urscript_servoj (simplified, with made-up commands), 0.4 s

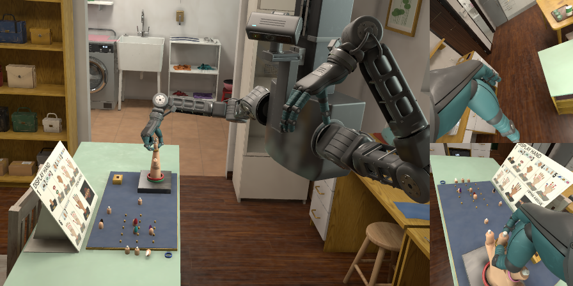R joints -39 58 50 86 99 -83 -43, 312 -626 201, -19 24 -95, 93 36 -10, 10, tips 18 29 107, 18 63 108, 6 45 64, -10 42 57. L joints 127 80 -63 110 100 -115 32, 338 408 672, 0 0 -100, -100 0 0, 96, tips 15 12 123, 21 -106 124, 4 -106 125, -13 -107 122. Torso joints 418. Base. Camera 980 1189 980, -44 -83 -35, -89 45 7
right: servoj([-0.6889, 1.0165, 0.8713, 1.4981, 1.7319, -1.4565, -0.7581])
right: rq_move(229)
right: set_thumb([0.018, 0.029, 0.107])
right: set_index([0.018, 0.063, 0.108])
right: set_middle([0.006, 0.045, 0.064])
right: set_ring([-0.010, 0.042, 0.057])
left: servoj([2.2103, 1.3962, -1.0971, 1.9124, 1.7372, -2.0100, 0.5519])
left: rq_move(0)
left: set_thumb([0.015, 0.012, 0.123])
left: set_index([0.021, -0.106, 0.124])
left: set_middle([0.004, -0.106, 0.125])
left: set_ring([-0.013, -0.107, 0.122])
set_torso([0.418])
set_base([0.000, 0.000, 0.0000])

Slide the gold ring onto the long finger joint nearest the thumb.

right: servoj([-0.6851, 1.0127, 0.8597, 1.4932, 1.7296, -1.4482, -0.7657])
right: rq_move(255)
right: set_thumb([0.018, 0.031, 0.105])
right: set_index([0.019, 0.058, 0.106])
right: set_ring([-0.010, 0.042, 0.058])
set_base([0.000, 0.000, -0.0001])
